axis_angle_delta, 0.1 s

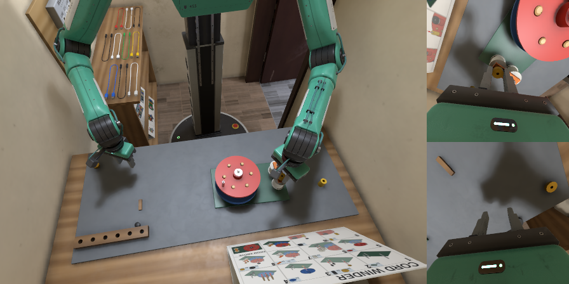R 389 -414 80, 0 1 -100, -53 -85 -1, 44. L 597 119 118, 0 0 -100, -94 -34 0, 25. Base. Camera 878 -197 851, -54 14 -83, 24 97 0

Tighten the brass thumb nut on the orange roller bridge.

right position: 0.0 0.0 0.0
left position: 0.0 0.1 0.0; rotation: 0.64 0.74 -0.17 0.1; gripper: 2.0
base: 0.0 0.0 0.0
